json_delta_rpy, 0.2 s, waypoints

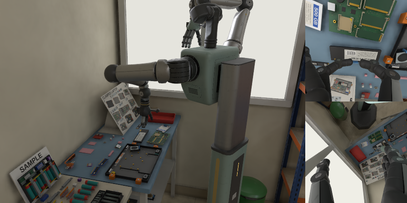R 292 -180 604, 0 0 -100, 0 100 0, 126, tips 0 -75 145, 23 74 147, 0 74 147, -23 74 147. L 433 112 83, 0 0 -100, -52 85 0, 13, tips 0 16 129, 23 -102 129, 0 -15 131, -23 -103 129. Base. Camera -660 1139 790, 66 -67 -34, -71 -71 0

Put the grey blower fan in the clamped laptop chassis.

{"right": {"position": {"x": 0.0, "y": 0.3, "z": 0.1}, "rotation": {"roll": -0.1, "pitch": 0.0, "yaw": 0.0}}, "left": {"position": {"x": -21.7, "y": 27.3, "z": 0.3}, "rotation": {"roll": 0.1, "pitch": 0.1, "yaw": 0.0}, "thumb": {"thumb_x": 0.0, "thumb_y": -0.1, "thumb_z": 0.3}, "index": {"index_x": 0.0, "index_y": 0.4, "index_z": 0.7}, "middle": {"middle_x": 0.0, "middle_y": -0.8, "middle_z": -0.1}, "ring": {"ring_x": 0.0, "ring_y": 0.0, "ring_z": -0.1}}, "base": {"forward": 0.0, "left": -0.1, "turn_left": 0.0}}
